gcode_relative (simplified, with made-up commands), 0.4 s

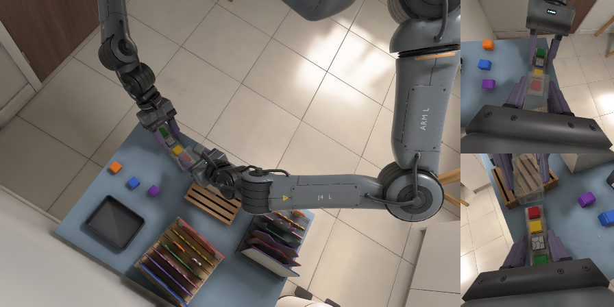R 328 -19 39, 11 67 -74, 99 -17 0, 44. L 346 69 94, -12 -67 -74, -99 17 0, 42. Base. Camera 610 190 947, -38 -5 -92, -60 77 21

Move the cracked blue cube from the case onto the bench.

T1 G91 G1 X0.4 Y1.2 Z-0.1 A0.0 B0.0 C0.0 S18.6
T2 G91 G1 X0.0 Y0.0 Z0.0 A0.0 B0.0 C0.0 S33.0
